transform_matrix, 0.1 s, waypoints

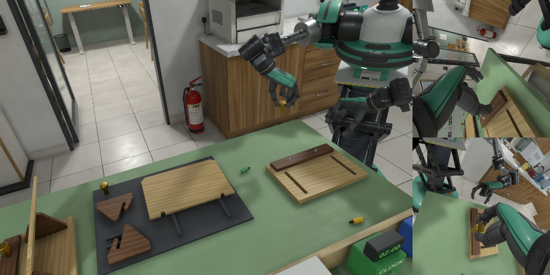R 569 -242 212, 0 0 -100, -43 90 0, 19, tips 15 31 124, 23 65 125, 6 65 125, -10 43 56, -22 42 51. L 478 -65 106, 37 -44 -82, 71 70 -5, 70, tips 15 -4 124, 23 -89 125, 7 -89 125, -10 -40 66, -21 -39 59. Base. Camera 1431 -10 665, -70 -45 -55, -49 87 -8
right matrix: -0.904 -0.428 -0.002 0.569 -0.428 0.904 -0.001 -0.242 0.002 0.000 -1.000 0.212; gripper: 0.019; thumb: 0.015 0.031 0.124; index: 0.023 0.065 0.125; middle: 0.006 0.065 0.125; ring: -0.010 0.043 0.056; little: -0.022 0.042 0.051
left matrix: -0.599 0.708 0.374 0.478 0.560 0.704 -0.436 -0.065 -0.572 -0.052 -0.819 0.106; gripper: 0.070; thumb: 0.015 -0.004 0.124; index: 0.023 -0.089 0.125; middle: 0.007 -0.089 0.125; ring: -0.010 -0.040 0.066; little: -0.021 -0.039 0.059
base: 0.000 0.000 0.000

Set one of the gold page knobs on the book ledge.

right matrix: -0.908 -0.419 0.000 0.568 -0.419 0.908 -0.001 -0.242 0.000 -0.001 -1.000 0.212; gripper: 0.005; thumb: 0.016 0.049 0.118; index: 0.022 0.056 0.122; middle: 0.006 0.055 0.121; ring: -0.010 0.043 0.055; little: -0.021 0.040 0.052
left matrix: -0.608 0.698 0.378 0.477 0.553 0.714 -0.429 -0.066 -0.570 -0.052 -0.820 0.106; index: 0.023 -0.090 0.125; ring: -0.010 -0.040 0.065; little: -0.021 -0.039 0.058
base: 0.043 0.047 -0.027
